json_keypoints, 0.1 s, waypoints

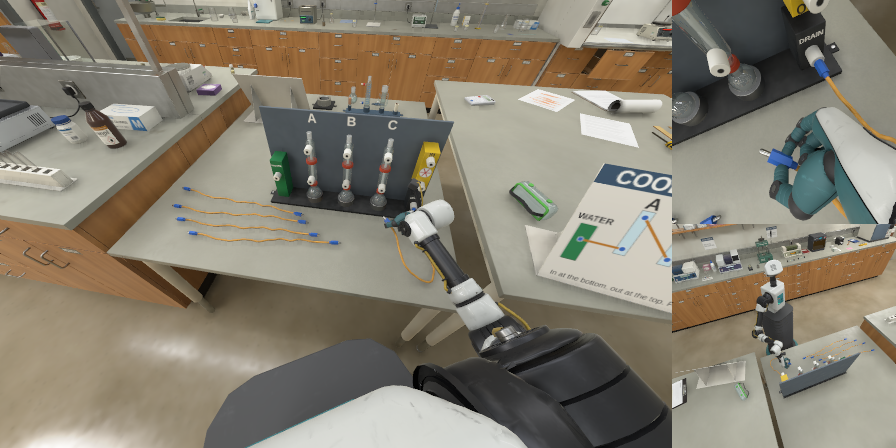R 496 -372 96, 40 62 -68, 40 -78 -48, 3, tips 18 33 107, 19 57 107, 6 45 63, -10 43 55, -22 42 50. Base. Head -19 49. Camera 76 -31 708, 61 -22 -77, -33 -94 0
{"arm": {"points": [447.7, -446.0, 177.2, 490.9, -362.9, 101.2, 500.2, -381.3, 90.0], "thumb": [17.7, 32.8, 107.0], "index": [19.0, 57.3, 107.1], "middle": [6.2, 45.3, 62.7], "ring": [-10.1, 43.0, 55.3], "little": [-22.0, 42.0, 50.3]}, "base": [0.0, 0.0, 0.000], "head": [-0.336, 0.849]}

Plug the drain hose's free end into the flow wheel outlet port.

{"arm": {"points": [445.8, -469.7, 184.4, 497.5, -387.7, 112.9, 503.0, -403.4, 101.8], "thumb": [19.0, 44.4, 100.5], "index": [20.5, 46.8, 101.5], "middle": [6.2, 44.6, 62.4], "ring": [-9.7, 42.0, 56.4], "little": [-21.6, 42.1, 50.3]}, "base": [-0.1, -0.5, 0.000], "head": [-0.350, 0.849]}
